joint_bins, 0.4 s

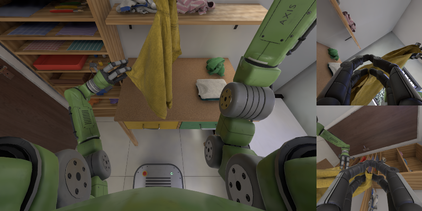R joints 10 33 95 39 137 -136 54, 427 -15 1461, 16 94 -30, 34 23 91, 0, tips 18 -4 146, 18 5 147, -18 8 145, -18 -9 145. L joints 25 -39 96 47 138 -102 103, 514 136 1181, 43 -86 29, -58 -2 81, 0, tips 19 4 147, 18 -5 148, -18 -9 145, -18 7 145. Torso joints 673. Base. Head 0 57. Camera 103 0 1506, 54 0 -84, 0 -100 0

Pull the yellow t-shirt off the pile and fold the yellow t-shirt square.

131 110 133 154 108 134 139 0 128 128 128 128 128 128 128 128 128 128 128 128 145 135 113 170 110 120 125 0 128 128 128 128 128 128 128 128 128 128 128 128 127 128 128 128 128 128
